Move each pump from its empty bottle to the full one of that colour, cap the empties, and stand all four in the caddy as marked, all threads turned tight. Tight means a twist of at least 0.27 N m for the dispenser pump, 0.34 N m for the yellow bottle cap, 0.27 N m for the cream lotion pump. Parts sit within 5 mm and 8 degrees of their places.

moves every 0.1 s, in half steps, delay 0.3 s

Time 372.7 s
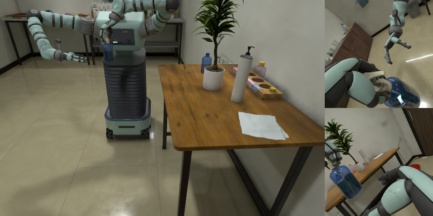C530 R384589546582521553554500416080t513493604i518586605m504586605e301540590 L420565554500600500573500569020t513477604i521445605m506444605e512515572

B500505508
B500505507
B500504506
B500503505
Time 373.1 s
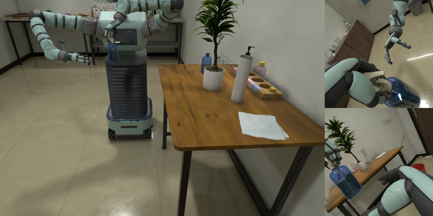C530 R391589545581521555556500417080t513493604i518586605m504586605e306540587 L426565554500600500570500571020t513477604i521445605m506444605e518515575

B500502503
hold
B500501501
hold
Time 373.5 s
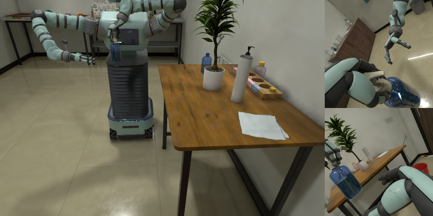C530 R395589544580521556558500418080t513493604i518586605m504586605e309540585 L430565554500600500569500572020t513477604i521445605m506444605e521515576

B500501502
B500502503
B500503504
B500504506
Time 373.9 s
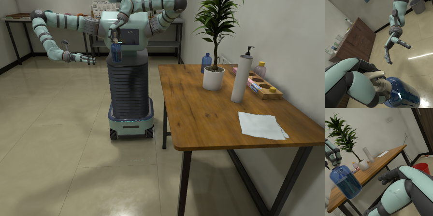C530 R395589544580521557558500419080t513493604i518586605m504586605e310540585 L431565554500600500569500572020t513477604i521445605m506444605e521515577

B500505507
B500506508
B500506509
B500507510
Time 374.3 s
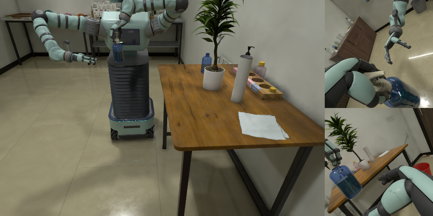C530 R399589544579521558559500419080t513493604i518586605m504586605e313540583 L434565554500600500568500573020t513477604i521445605m506444605e525515579

B500508511
B501508512
B501508513
B500509514
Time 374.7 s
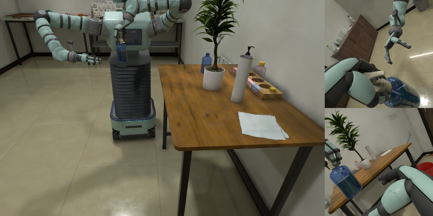C530 R405589543577521560562500421080t513493604i518586605m504586605e318540580 L440565555500600500566500575020t513477604i521445605m506444605e530515582

B500510514
B500510514
B500510515
B500510516
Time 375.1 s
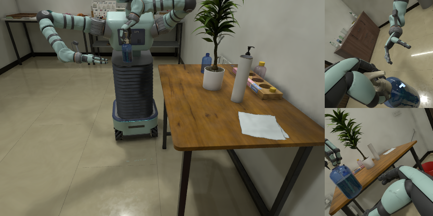C530 R414589543574521563565500424080t513493604i518586605m504586605e326540575 L448565555500600500562500578020t513477604i521445605m506444605e538515587

B500510516
B500511515
B500511515
B501510516
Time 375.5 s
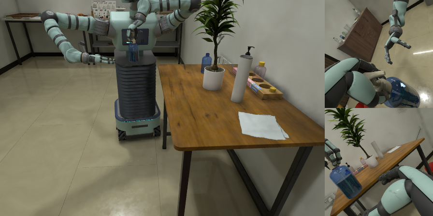C530 R424589543571521567568500427080t513493604i518586605m504586605e335540571 L458565557500600500559500581020t513477604i521445605m506444605e546515593

B501510515
B500510514
B500510514
B500510514
